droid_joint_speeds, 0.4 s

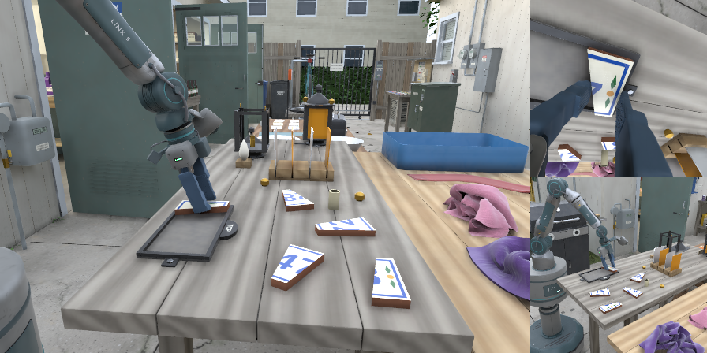R joints -44 18 123 -15 21 59, 414 334 32, 29 15 -95, 2 99 16, 43. Torso joints 83. Base. Camera 586 -411 310, -5 96 -29, 100 6 0

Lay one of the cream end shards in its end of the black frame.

[0.02, 0.03, -0.04, 0.14, 0.04, -0.15, 0.36, 0.000, 0.000, 0.000, 0.000]
